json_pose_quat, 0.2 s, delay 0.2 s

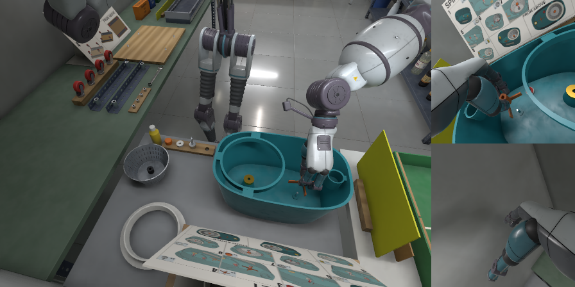R 727 -32 778, 68 60 -43, 70 -71 11, 119, tips 21 -14 152, 30 130 154, 6 130 155. L 548 492 141, 3 1 -100, -94 -34 -4, 11, tips 21 -41 153, 34 -72 155, 9 -73 154. Camera 973 386 749, -57 -26 -78, -38 92 -2
{"right": {"position": [0.727, -0.032, 0.778], "rotation": [0.158, -0.772, -0.347, -0.509], "gripper": 0.119, "thumb": [0.021, -0.014, 0.152], "index": [0.030, 0.130, 0.154], "middle": [0.006, 0.130, 0.155]}, "left": {"position": [0.548, 0.492, 0.141], "rotation": [0.015, -0.820, 0.572, -0.010], "gripper": 0.011, "thumb": [0.021, -0.041, 0.153], "index": [0.034, -0.072, 0.155], "middle": [0.009, -0.073, 0.154]}}

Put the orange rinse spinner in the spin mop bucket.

{"right": {"position": [0.726, -0.032, 0.779]}, "left": {"position": [0.541, 0.495, 0.085], "rotation": [0.017, -0.819, 0.573, -0.011], "gripper": 0.000, "thumb": [0.022, -0.053, 0.150], "index": [0.033, -0.066, 0.153], "middle": [0.008, -0.068, 0.152]}}
